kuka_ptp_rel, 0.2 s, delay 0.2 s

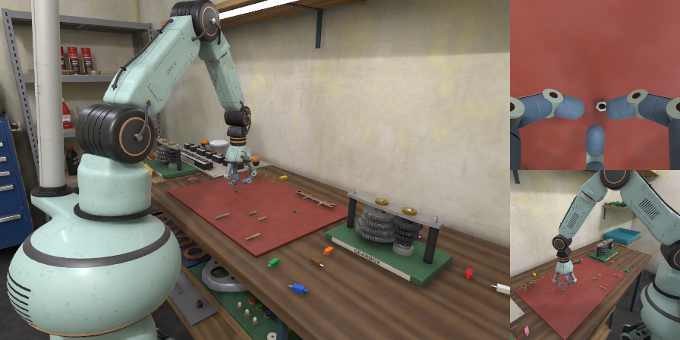R joints -9 34 106 -3 32 -105, 465 77 850, 0 -1 -100, -45 89 -1, 23, tips 0 -20 133, 17 10 132, -17 10 133. Torso joints 276. Base. Camera -362 -630 1246, 76 58 -30, 61 -79 1

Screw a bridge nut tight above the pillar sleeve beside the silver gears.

PTP_REL {A1 -0.16, A2 0.36, A3 0.10, A4 0.57, A5 -0.66, A6 -1.95}
GRIP(23.2)
